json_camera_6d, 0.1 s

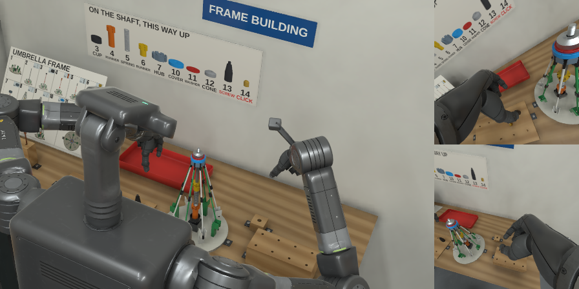R 147 63 1391, -48 52 70, 51 -48 71, 5, tips 15 32 124, 16 61 125, 6 43 74, -10 41 66, -22 40 59. L -186 43 1649, 2 82 57, -37 53 -76, 43, tips 15 -4 124, 15 -80 125, 6 -43 74, -10 -41 66, -21 -39 59. Base. Camera 1247, 6 -80 -59
{"right": {"position": [0.147, 0.063, 1.391], "rotation": [-0.709, -0.704, 0.034, 0.512, -0.482, 0.711], "gripper": 0.005, "thumb": [0.015, 0.032, 0.124], "index": [0.016, 0.061, 0.125], "middle": [0.006, 0.043, 0.074], "ring": [-0.010, 0.041, 0.066], "little": [-0.022, 0.040, 0.059]}, "left": {"position": [-0.186, 0.043, 1.649], "rotation": [0.930, 0.196, -0.312, -0.368, 0.531, -0.763], "gripper": 0.043, "thumb": [0.015, -0.004, 0.124], "index": [0.015, -0.080, 0.125], "middle": [0.006, -0.043, 0.074], "ring": [-0.010, -0.041, 0.066], "little": [-0.021, -0.039, 0.059]}, "base": [0.000, 0.000, 0.000]}

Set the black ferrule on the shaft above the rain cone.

{"right": {"position": [0.153, 0.065, 1.389], "rotation": [-0.711, -0.702, 0.032, 0.510, -0.483, 0.712], "gripper": 0.005, "thumb": [0.015, 0.033, 0.124], "index": [0.016, 0.061, 0.125], "middle": [0.006, 0.043, 0.074], "ring": [-0.010, 0.041, 0.066], "little": [-0.021, 0.040, 0.059]}, "left": {"position": [-0.209, 0.071, 1.682], "rotation": [0.942, 0.203, -0.267, -0.335, 0.539, -0.773], "gripper": 0.027, "thumb": [0.015, -0.016, 0.124], "index": [0.015, -0.068, 0.125], "middle": [0.006, -0.043, 0.075], "ring": [-0.010, -0.041, 0.066], "little": [-0.021, -0.039, 0.059]}, "base": [0.000, 0.000, 0.000]}
